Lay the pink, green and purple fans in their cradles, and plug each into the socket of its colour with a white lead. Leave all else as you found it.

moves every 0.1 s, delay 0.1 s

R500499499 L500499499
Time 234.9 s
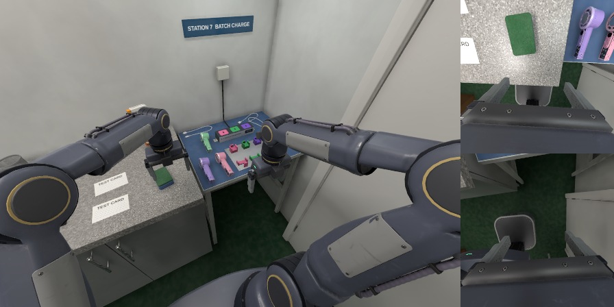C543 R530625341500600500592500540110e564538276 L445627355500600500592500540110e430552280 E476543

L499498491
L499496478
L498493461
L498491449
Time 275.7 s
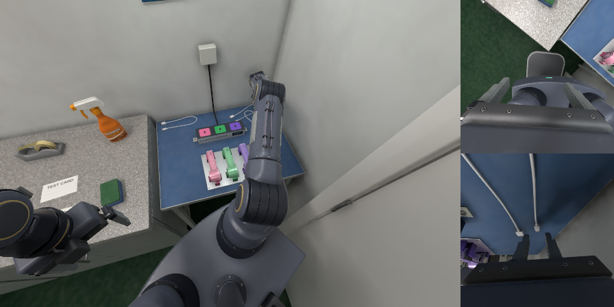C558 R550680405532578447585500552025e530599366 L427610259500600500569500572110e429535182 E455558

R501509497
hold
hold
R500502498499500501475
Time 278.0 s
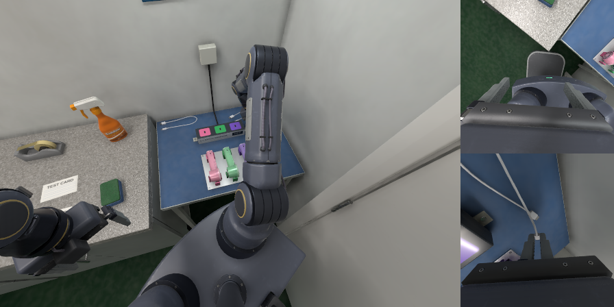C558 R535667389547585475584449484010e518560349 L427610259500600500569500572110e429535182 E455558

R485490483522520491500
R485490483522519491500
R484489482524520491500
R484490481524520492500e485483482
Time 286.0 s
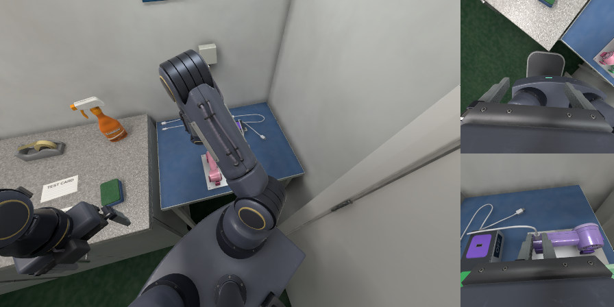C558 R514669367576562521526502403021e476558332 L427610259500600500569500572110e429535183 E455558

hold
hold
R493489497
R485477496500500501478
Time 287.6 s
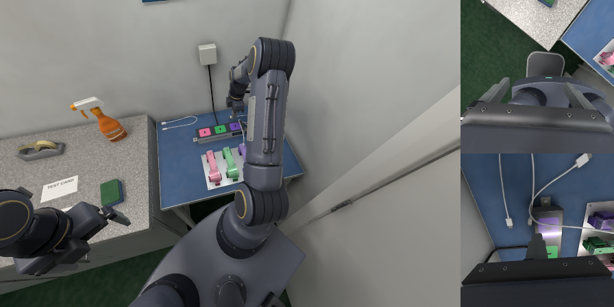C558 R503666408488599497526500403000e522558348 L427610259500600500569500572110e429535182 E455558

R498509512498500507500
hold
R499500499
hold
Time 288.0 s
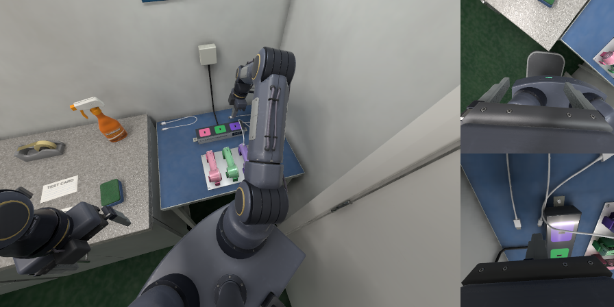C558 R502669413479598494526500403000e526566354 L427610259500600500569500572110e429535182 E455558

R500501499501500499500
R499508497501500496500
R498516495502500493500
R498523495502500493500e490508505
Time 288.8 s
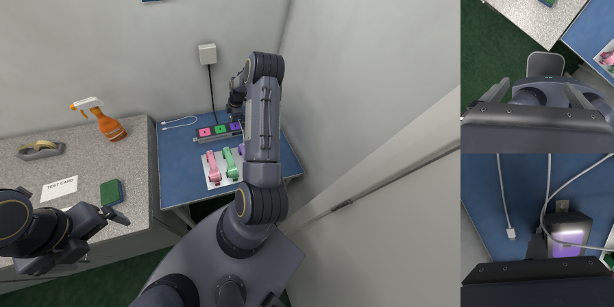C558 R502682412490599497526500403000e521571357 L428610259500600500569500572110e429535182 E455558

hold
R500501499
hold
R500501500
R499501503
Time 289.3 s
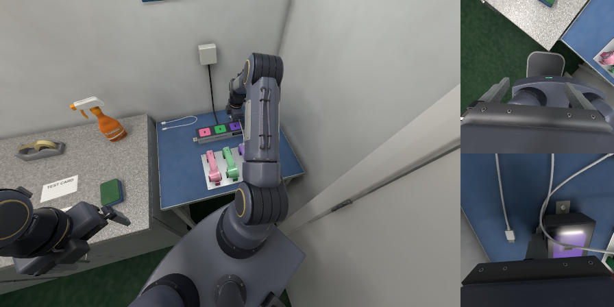C558 R502682412490599497526500403000e520571357 L427610259500600500569500572110e429535183 E455558

R498501507
R497501510
R497501511
R497501511
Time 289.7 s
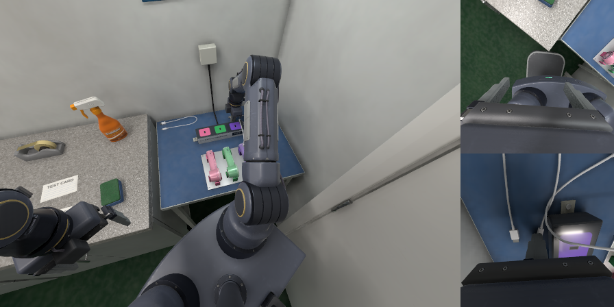C558 R501682415491600497526499403000e519574358 L427610259500600500569500572110e429535183 E455558

R497500510
R502494505500500502500
R506488501500500504500
R506490499
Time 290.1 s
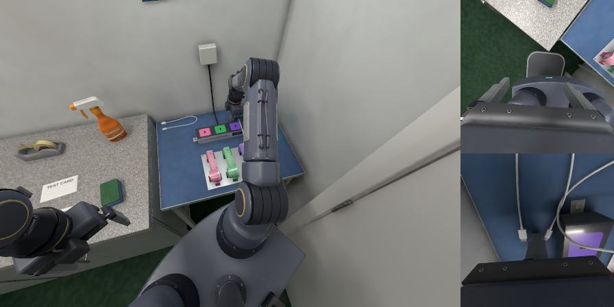C558 R502681418488599497526500403000e521575359 L428610259500600500569500572110e429535182 E455558

R502495499
hold
R500499499
hold
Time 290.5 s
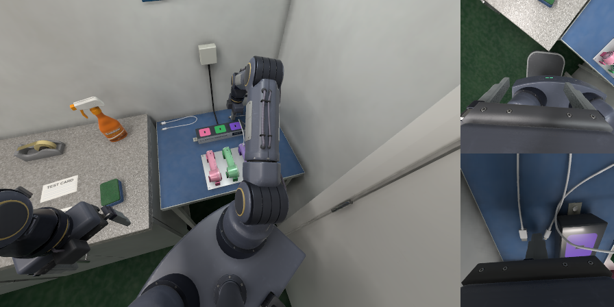C558 R502680418487599497526500403000e522574358 L428610259500600500569500572110e429535182 E455558

hold
hold
hold
hold
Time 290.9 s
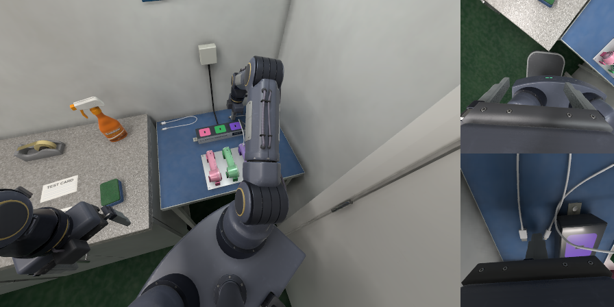C558 R502680418487599497526500403000e522574358 L428610259500600500569500572110e429535182 E455558

hold
hold
hold
hold
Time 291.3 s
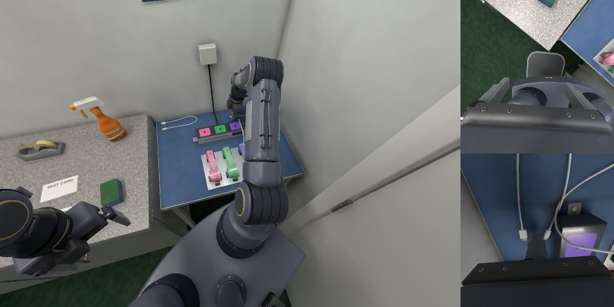C558 R502680418487599497526500403000e522574358 L428610259500600500569500572110e429535182 E455558

hold
hold
hold
hold
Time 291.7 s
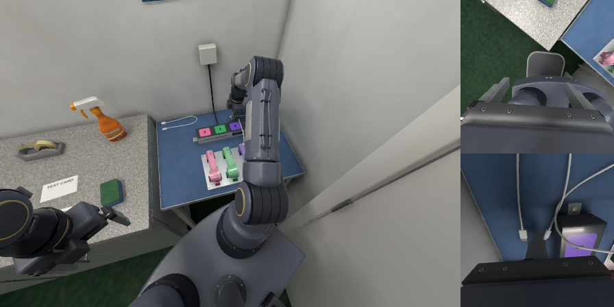C558 R502680418487599497526500403000e522574358 L428610259500600500569500572110e429535182 E455558

R497500495498510496519
R495501490496519492500
R492501488496524490500
R494501489498522490500
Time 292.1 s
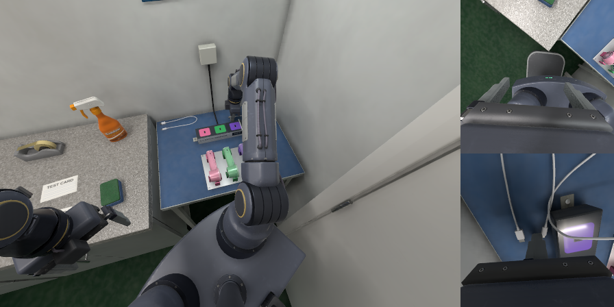C558 R501680416493600495509495400005e518574358 L427610259500600500569500572110e429535182 E455558

R496500493499514494500
hold
hold
R500499499500500500500
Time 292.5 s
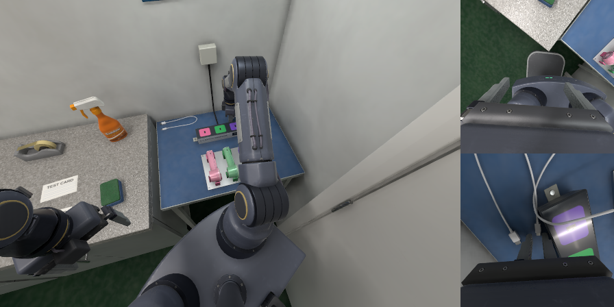C558 R499681414500600494491494401019e511573357 L428610259500600500569500572110e429535182 E455558

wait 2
R500502498
R500505498
R500507498
R501507498
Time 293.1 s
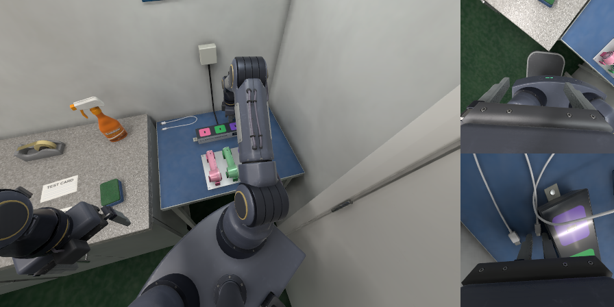C558 R499682414500600494491494401019e511574358 L428610259500600500569500572110e429535182 E455558

R501505498
hold
hold
R500500498500500500482
hold
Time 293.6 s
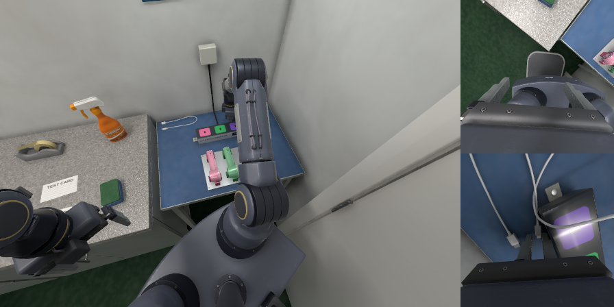C558 R499684414500600494491494401018e511575358 L428610259500600500569500572110e429535182 E455558

hold
hold
hold
hold
hold
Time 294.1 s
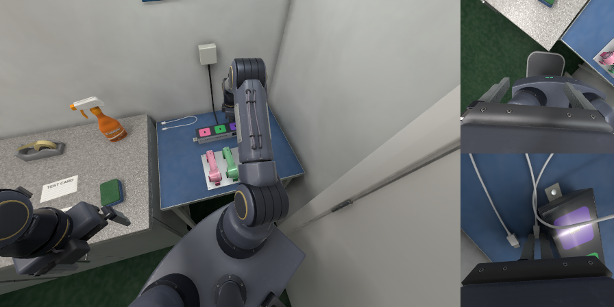C558 R499684414500600494491494401011e511574358 L428610259500600500569500572110e429535182 E455558

hold
R498498501500492500500
R495497503500483500500
R493498505500480500500
R493500505500481500510
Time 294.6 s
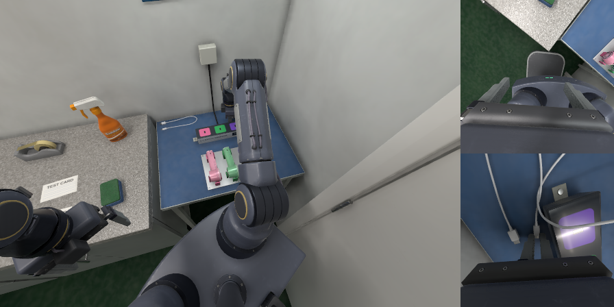C558 R498683415501600494507494400011e511575358 L428610259500600500569500572110e429535182 E455558

R496501503500488500500
hold
hold
hold
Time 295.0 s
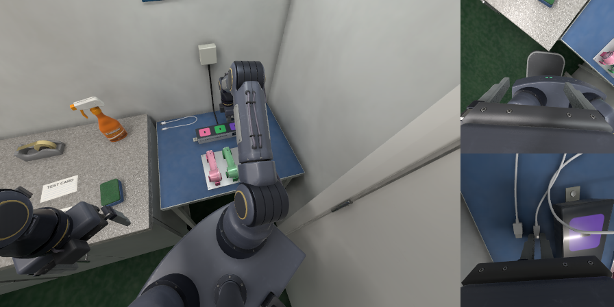C558 R497684416502600493521493402012e510577359 L428610259500600500569500572110e429535182 E455558

hold
hold
hold
hold
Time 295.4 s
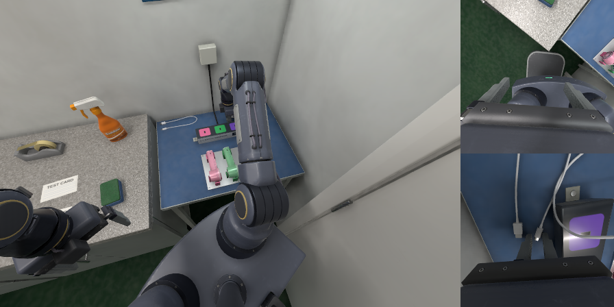C558 R497684416502600494521494402020e510577359 L427610259500600500569500572110e429535183 E455558

hold
hold
hold
R500495500500500505507
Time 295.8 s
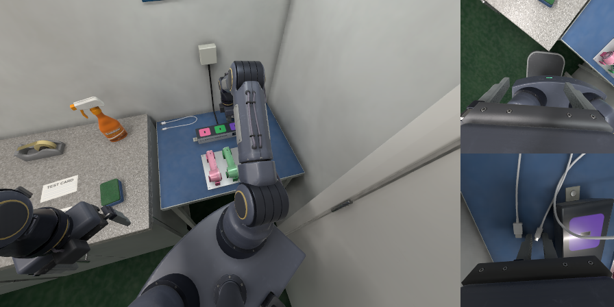C558 R497684416502600494521493402020e510577359 L427610259500600500569500572110e429535183 E455558

R501491499499500511500
R503491499499501517500
R504494498498501520500
R505495499498501522500
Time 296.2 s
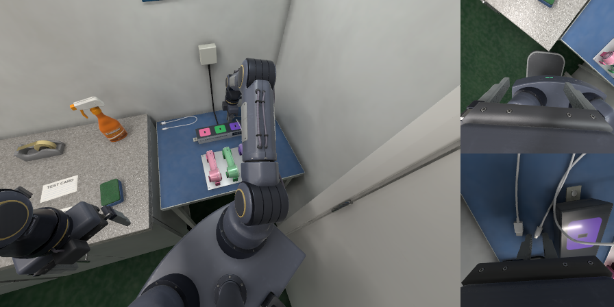C558 R497681416480598492521496402027e522576359 L428610259500600500569500572110e429535182 E455558

R505495499498501522500
R506496499498501522500
R506496499498500520500
R504497499499500513500e524513500
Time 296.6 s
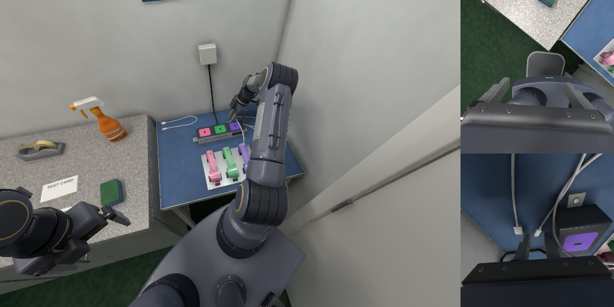C558 R499680416455589490521499402027e533580360 L427610259500600500569500572110e429535182 E455558

hold
hold
hold
hold
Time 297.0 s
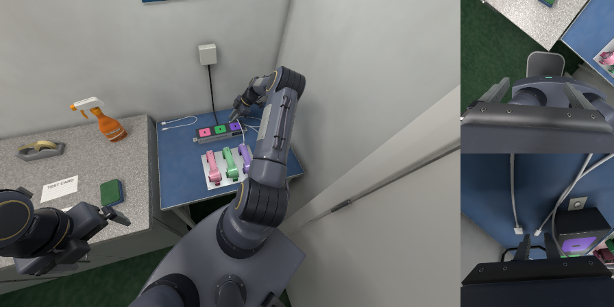C558 R500680416448585489521500402027e539583360 L427610259500600500569500572110e429535182 E455558

hold
hold
R500500498
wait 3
R498503498500501500500
R497507498500502500500
R496508497500502500500
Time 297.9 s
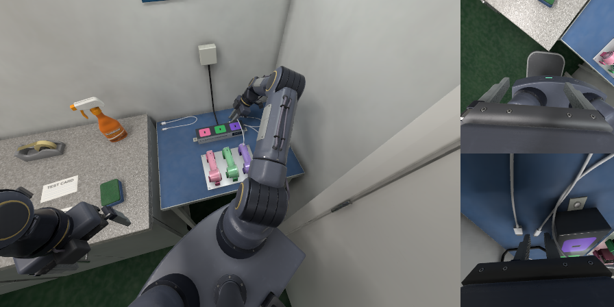C558 R499681416448585489520500402026e539584360 L427610259500600500569500572110e429535182 E455558

R497507497
R498504498
R499502498
hold
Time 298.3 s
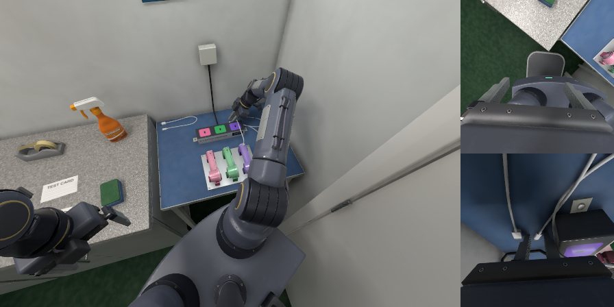C558 R498683416448585490519500402026e538585360 L427610259500600500569500572110e429535182 E455558

R500501498500501500474
hold
hold
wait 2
R500501497
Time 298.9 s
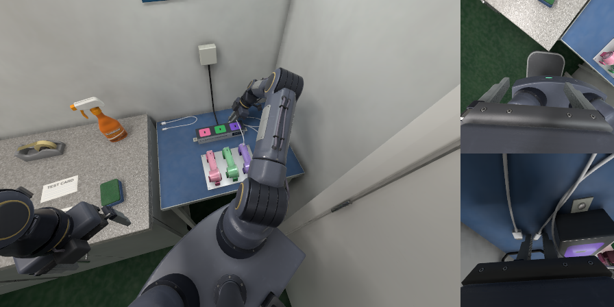C558 R498683416448585490518500402013e538585360 L427610259500600500569500572110e429535183 E455558

hold
hold
R499488502
R499474506
R496458513501500498500
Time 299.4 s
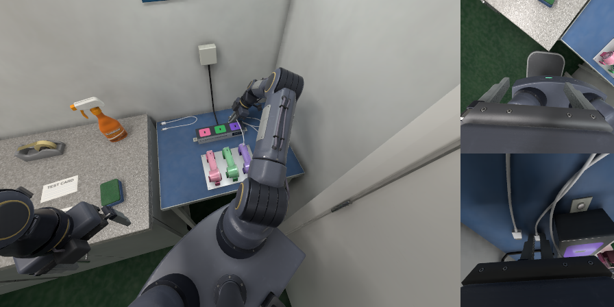C558 R498682416448585490518499402011e538584360 L427610259500600500569500572110e429535182 E455558

R495452513502499494500
R492446506503498489500
R491446494504498484500
R491449482505498481500
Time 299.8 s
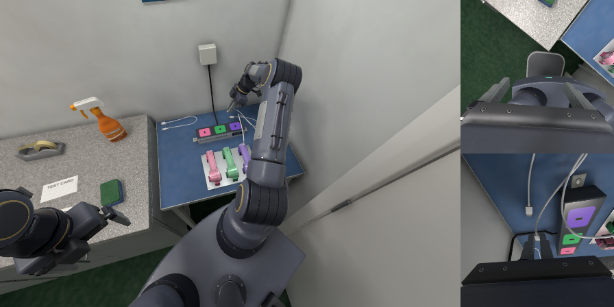C558 R496663421456589491519500402011e533574357 L427610259500600500569500572110e429535182 E455558

R491453472505498479500
R493465462504498477500
R493475453504497475500
R494483447504496473500e483467465
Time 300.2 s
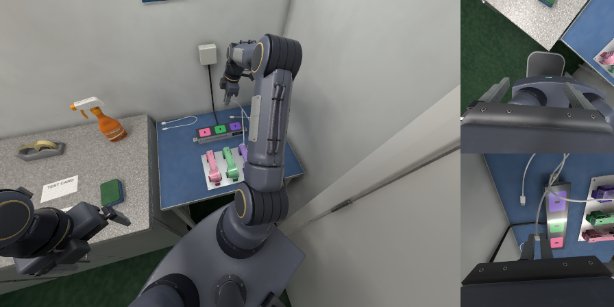C558 R493644408488599498523501403011e521550340 L428610259500600500569500572110e429535183 E455558

R495488444504496473500e484474468
R498496445504497473500e482482475
R501505445504497473500
R505515447504497473500
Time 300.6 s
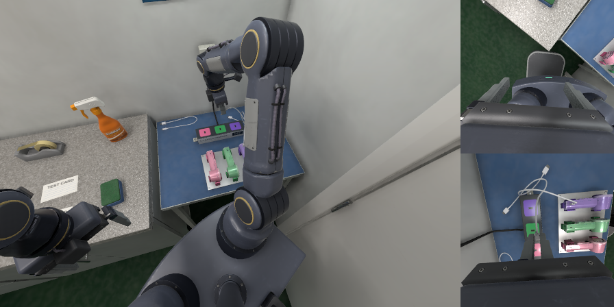C558 R491640389520598504527498404011e516542331 L427610259500600500569500572110e429535183 E455558

R509524451503498475500
R511530456502498478500
R511532462502498482500
R508530475501499488500
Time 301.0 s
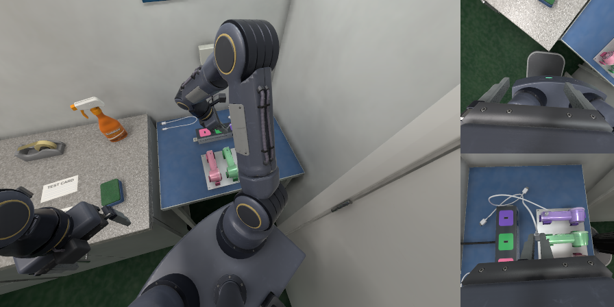C558 R494649369553584510529493405011e504542329 L427610259500600500569500572110e429535183 E455558

R503525487501500493500
R501515495
hold
R501500499
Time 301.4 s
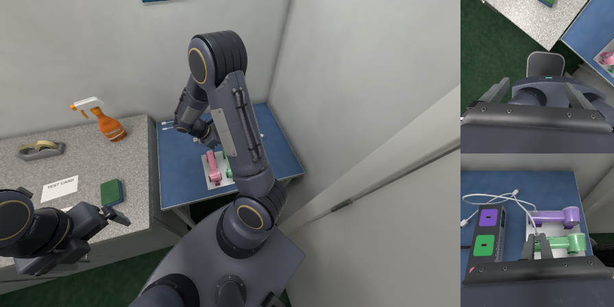C558 R496659362563576512529491405011e493548331 L428610259500600500569500572110e430535183 E455558

hold
hold
hold
hold
R501499500
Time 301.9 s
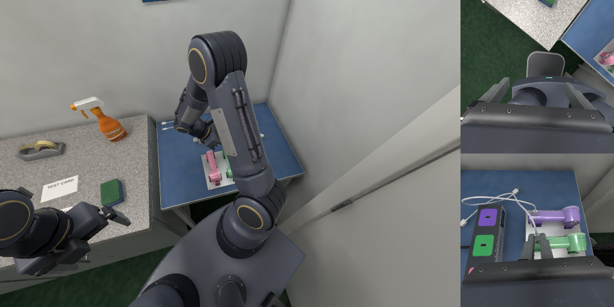C558 R496659362563577512529491405011e493548331 L428610259500600500569500572110e430535183 E455558

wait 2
R500500500
hold
R500502499501499497500
R499505499502497491500
R497509498504495484500
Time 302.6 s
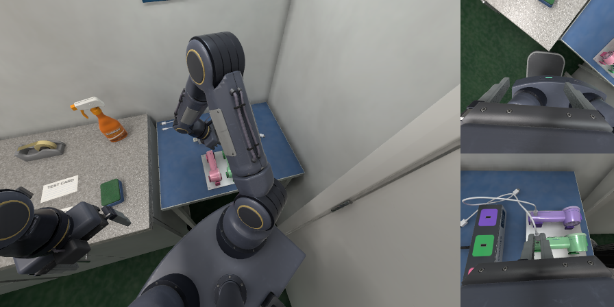C558 R496661362567573514530490405011e489550332 L427610259500600500569500572110e429535183 E455558

R496511499505494480500e455531504
R498511498504495482500
R500511499503497488500
R501508499502498494500
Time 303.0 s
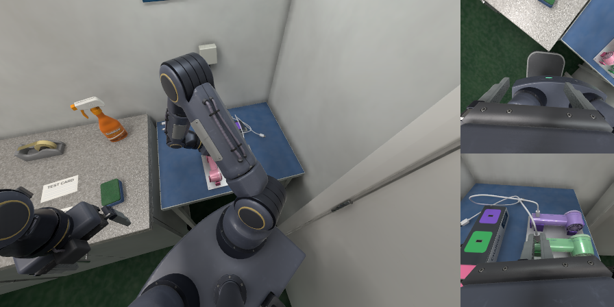C558 R495665362581554522534488407011e474561333 L428610259500600500569500572110e430535183 E455558

R501506500
hold
R501501500500498500500
hold
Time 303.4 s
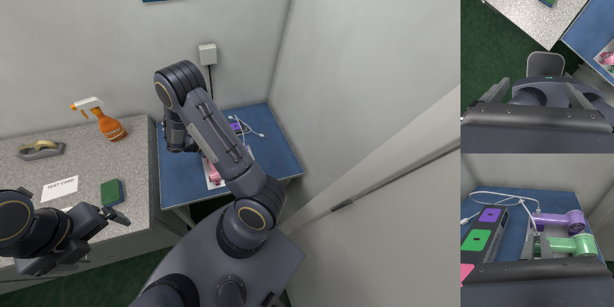C558 R495667362582552524535488407011e471564333 L428610259500600500569500572110e430535183 E455558

hold
R500501499499502501500
R500501499499503501500
R501501499500505501500
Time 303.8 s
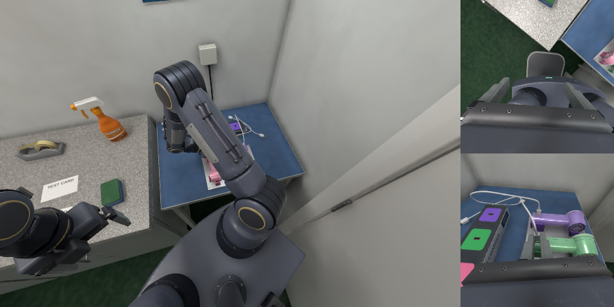C558 R495667362582552524535487407011e471564333 L428610259500600500569500572110e430535183 E455558

R501501499500505501500
R500501499500506501500
R500501499500506501500
R500501500500506501500
